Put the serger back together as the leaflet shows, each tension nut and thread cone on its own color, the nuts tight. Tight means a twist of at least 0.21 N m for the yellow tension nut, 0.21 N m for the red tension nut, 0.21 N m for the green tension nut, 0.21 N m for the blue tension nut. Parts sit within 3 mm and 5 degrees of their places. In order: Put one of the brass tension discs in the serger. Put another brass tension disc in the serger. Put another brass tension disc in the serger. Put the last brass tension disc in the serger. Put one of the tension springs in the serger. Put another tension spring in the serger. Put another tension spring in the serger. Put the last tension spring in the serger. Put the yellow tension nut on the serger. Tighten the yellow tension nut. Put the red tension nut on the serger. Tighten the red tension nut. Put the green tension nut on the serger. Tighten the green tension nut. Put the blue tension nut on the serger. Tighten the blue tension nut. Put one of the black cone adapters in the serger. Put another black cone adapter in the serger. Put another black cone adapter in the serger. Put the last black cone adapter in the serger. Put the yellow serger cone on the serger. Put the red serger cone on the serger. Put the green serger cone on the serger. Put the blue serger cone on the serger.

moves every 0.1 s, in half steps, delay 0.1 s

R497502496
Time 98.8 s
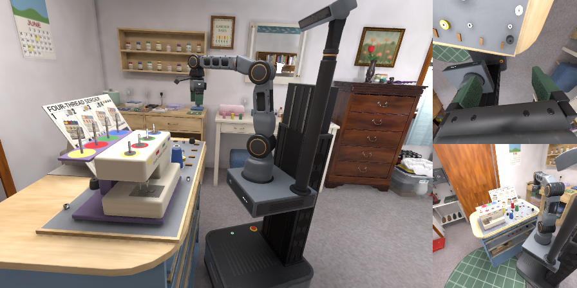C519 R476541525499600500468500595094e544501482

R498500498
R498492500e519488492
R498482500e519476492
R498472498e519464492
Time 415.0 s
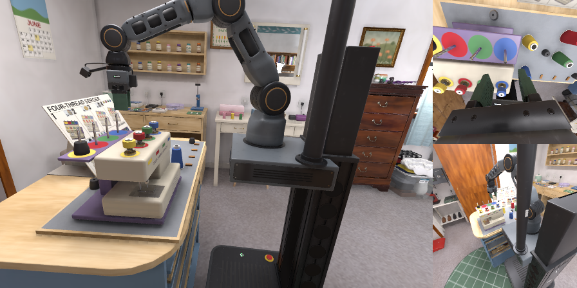C519 R427532420499600499474500597048e505456426

R515534601502478498500
R517542599500478500500
R516552593500478500500
R514562587502478500500
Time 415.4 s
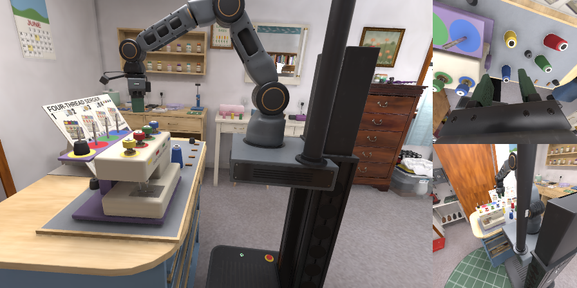C519 R431541445500600499457501590048e506455436

R513572579502480500500
R511584571502478500500
R511592559502478500500
R509600545502480500500
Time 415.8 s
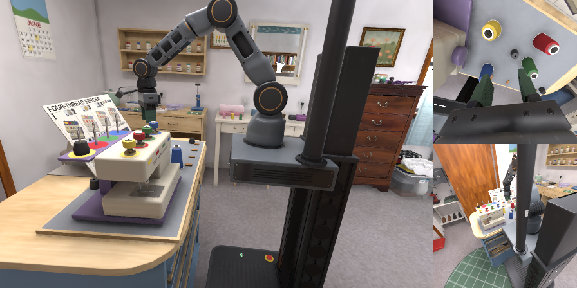C519 R434554460500600500445500583048e502458441

R506604533500482500500
R504604522500486500500
R502596512500490500500
R500580502
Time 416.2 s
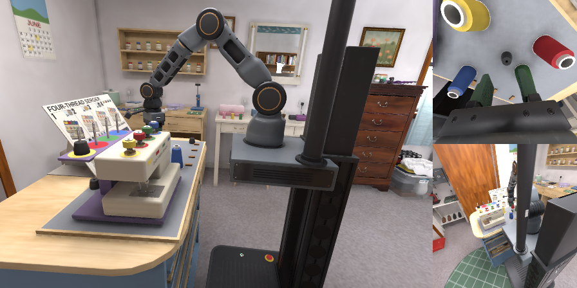C519 R435574468500600500434501575048e493466447

R500560498
R500538498502500502500
R500520498
R499510496
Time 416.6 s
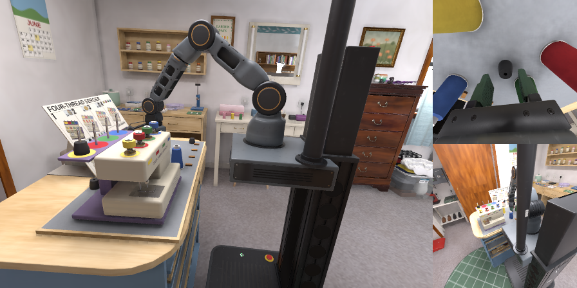C519 R435588469500600500432500573048e487474449

hold
hold
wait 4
R502502498
hold
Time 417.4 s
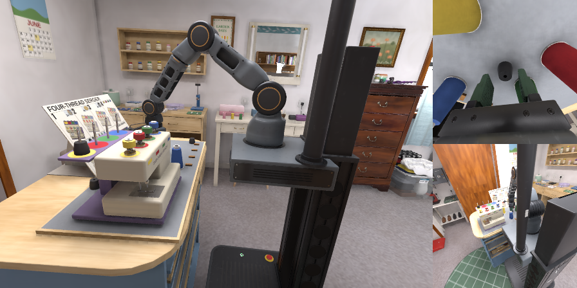C519 R435589469500600500432500573048e487474449

hold
hold
R500518498
R500532500
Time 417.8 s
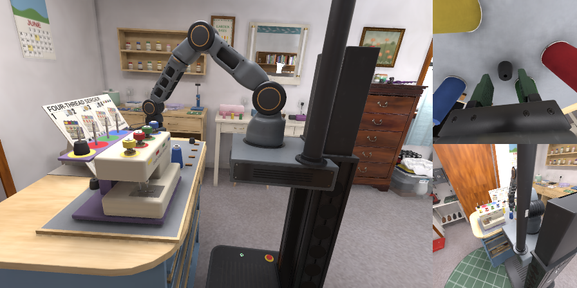C519 R436590469500600500432499573048e487475449

R500540500
R502538498
R501528496
R499518496
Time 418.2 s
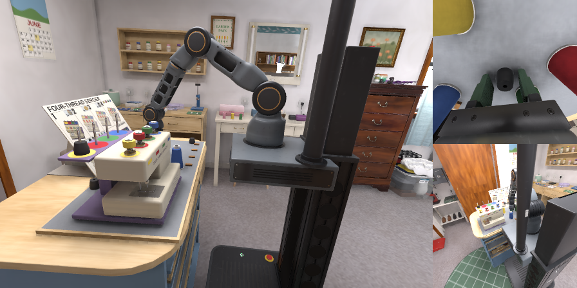C519 R436596469500600500432500573048e484479450

R500510498
hold
hold
R499502496500500500473
hold
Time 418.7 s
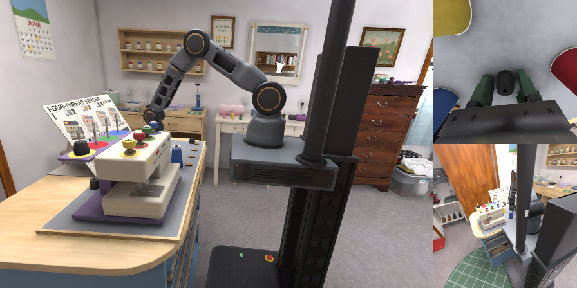C519 R436598469500600500432500573048e483480450

hold
hold
hold
hold
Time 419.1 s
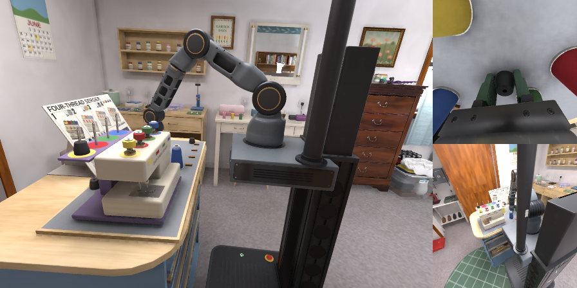C519 R436598469500600500432500573033e483480450

hold
hold
R500482498
R500458498
R499430494500502498500
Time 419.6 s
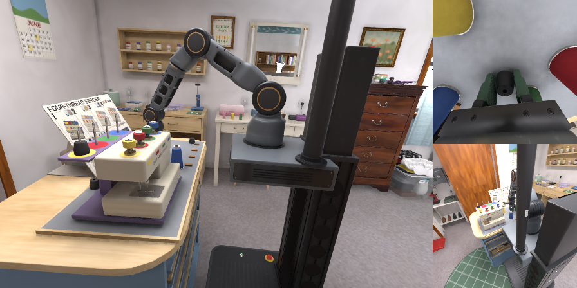C519 R436593469499600500432499573033e485477450

R498412488500506498500
R494396481500514500500
R495392472500520500500
R493394461500522498500
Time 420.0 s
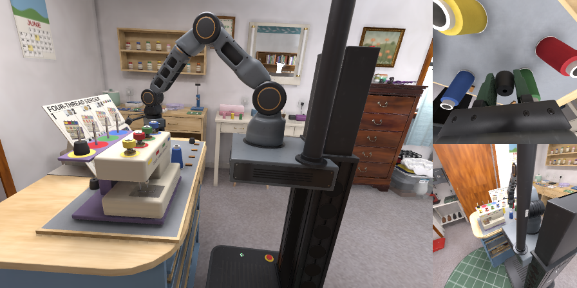C519 R435573466499600500439499579033e494465446

R489396451500524498500
R487404439500524498500
R485410430500526500500
R481418420500526500500
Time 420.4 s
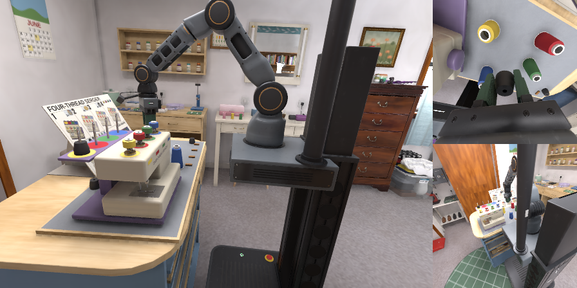C519 R433551455499600500454500589033e503457439

R480426414500524498500
R479432408500524498500
R479438402500524500500
R479446398500524500500
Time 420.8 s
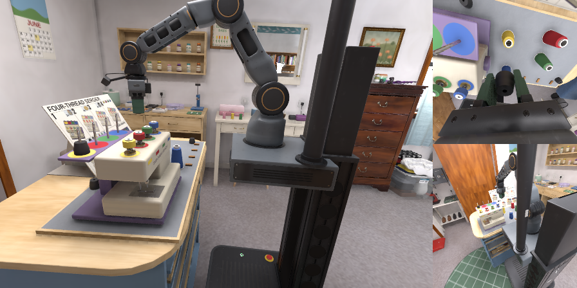C519 R430537439500600500469500595033e506455433

R478454394500524500500
R475468391500524498500
R476476386500524500500
R476490384500524500500
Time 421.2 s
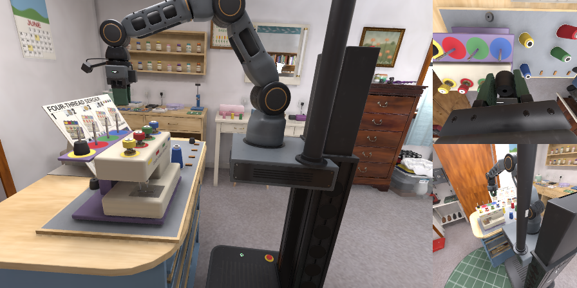C519 R425528417500600501486500599033e505456426

R476498386498524500500
R476508393498520500500
R477516402500512500500
R483528430500506500500
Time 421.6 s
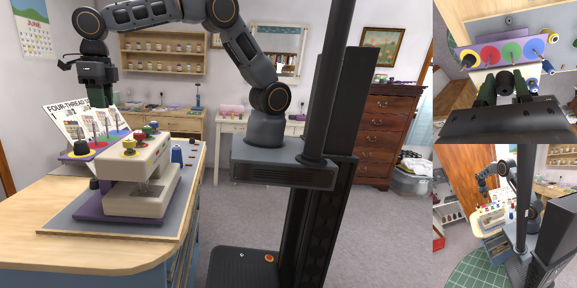C519 R421527394500600500501500600033e499462416

R488534458
R494530481
R497520493
R497512496
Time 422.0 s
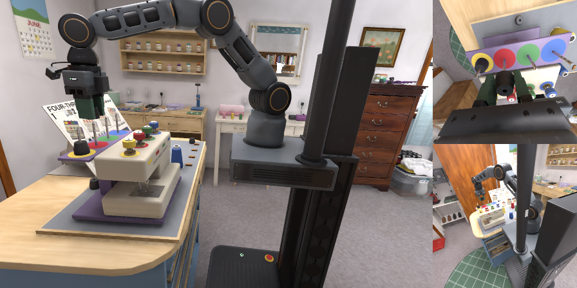C519 R419533386500600500503500600033e495467411

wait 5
R496502499
hold
R495502497
hold
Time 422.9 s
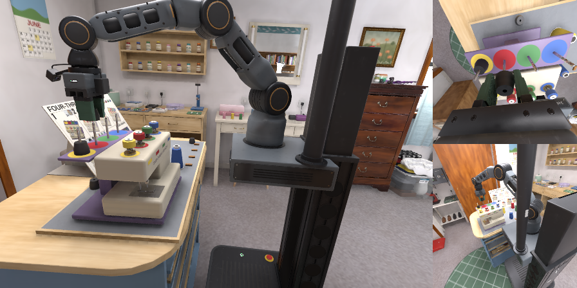C519 R419534386500600500503500600033e495468411

hold
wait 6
R498506498
R498510498
R497512496
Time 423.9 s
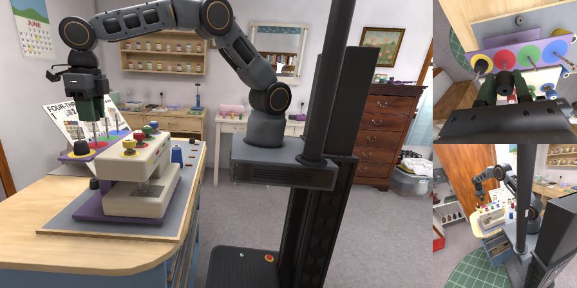C519 R419535387500600500503500600033e494468411

R497512496
R497512496
R497510496
hold
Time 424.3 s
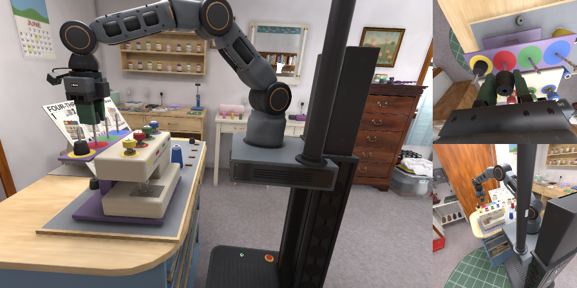C519 R419536386500600500503500600033e494468411

hold
hold
R498518498
R498536498
R497546496
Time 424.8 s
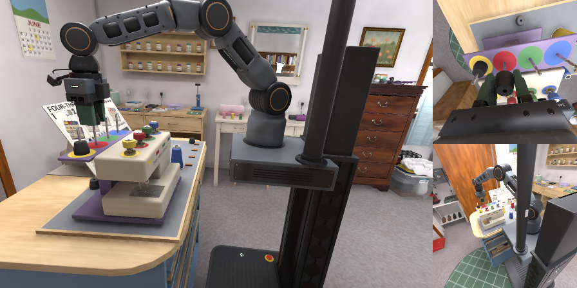C519 R419539386500600500503500600033e494469410

R498548498
R498548498
R498544498
R498532498
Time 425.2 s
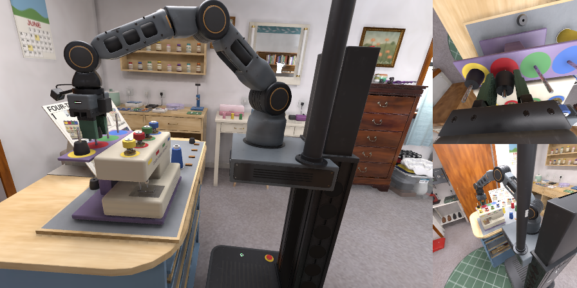C519 R419547386500600500503500600033e492471410

R498522498500500500510
R498512498500500500509
hold
hold
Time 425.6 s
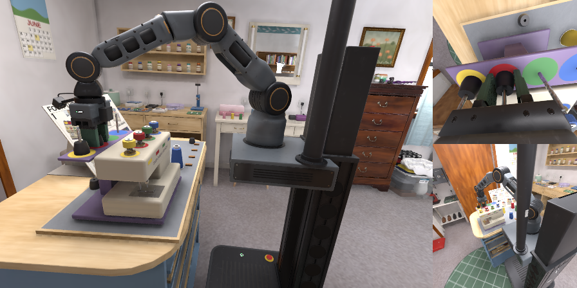C519 R419552386500600500503500600033e491472410

hold
hold
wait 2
R497484496
R497462496
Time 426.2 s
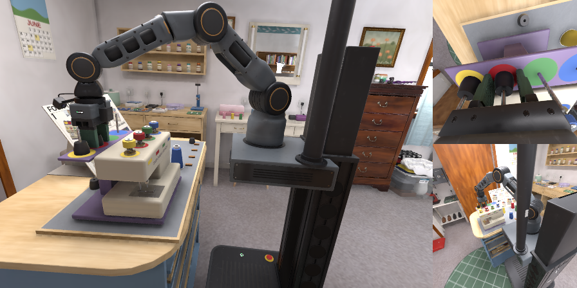C519 R419552387500600500503500600042e491471410

R497438496
R498426498
R499432506
R504446520502502498506
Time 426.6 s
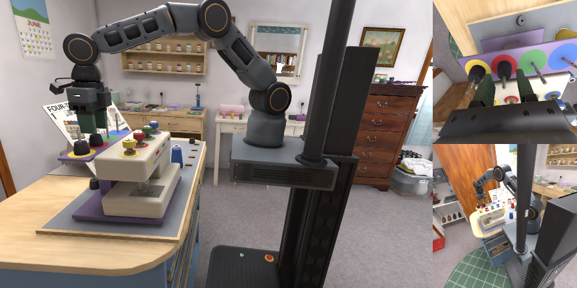C519 R419540387500600500503500600042e494468411

R512468544
R521484569500504500500
R529500588500508500500
R532508596500510500500
